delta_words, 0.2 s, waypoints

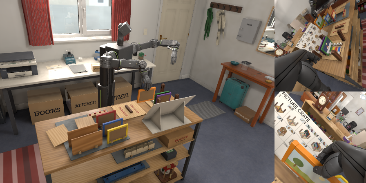R 155 782 1474, -1 100 0, 56 1 -83, 9, tips 13 28 105, 18 50 106, 4 50 106, -11 49 102, -23 46 92. L 444 738 2059, 0 100 0, 18 0 98, 81, tips 13 10 103, 18 -89 104, 3 -90 105, -11 -90 102, -24 -88 86. Base. Camera 1079, 4 48 87, 100 -9 0

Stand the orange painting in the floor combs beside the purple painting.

R right 57 up 2 away 47 ccw 1 close 9t500515495i499492497m499496498r500498499l500501500 L right 0 tipaway 0
